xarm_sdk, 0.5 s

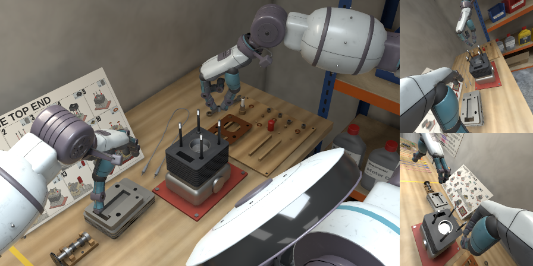R 633 -387 1066, 0 0 -100, 80 60 -1, 0, tips 21 43 152, 24 71 155, 9 55 82. L 618 -41 1047, 1 0 -100, -49 87 0, 119, tips 21 31 142, 30 -147 143, 6 -148 143. Base. Camera -30 322 1786, 55 -53 -65, -70 -71 -1
right.set_servo_cartesian([633.1, -387.0, 1065.8, -179.7, 0.1, 126.6])
right.set_gripper_position(0)
right.move_thumb(21.4, 42.8, 152.4)
right.move_index(24.5, 70.9, 154.7)
right.move_middle(8.8, 54.7, 81.6)
left.set_servo_cartesian([617.9, -41.2, 1047.3, 179.9, 0.4, -150.8])
left.set_gripper_position(850)
left.move_thumb(21.1, 30.6, 141.6)
left.move_index(30.2, -146.9, 142.6)
left.move_middle(6.2, -147.5, 143.3)
base.move(0.0, 0.0, 0.0)

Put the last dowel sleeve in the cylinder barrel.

right.set_servo_cartesian([595.3, -285.5, 1088.1, -179.6, -0.4, 125.0])
right.move_thumb(21.9, 47.0, 151.3)
right.move_index(25.1, 66.4, 153.4)
right.move_middle(8.8, 54.7, 81.5)
left.set_servo_cartesian([617.7, -41.3, 1047.1, 180.0, 0.5, -150.8])
left.move_index(30.3, -146.9, 142.6)
left.move_middle(6.2, -147.5, 143.4)
base.move(-0.1, -0.1, 0.0)
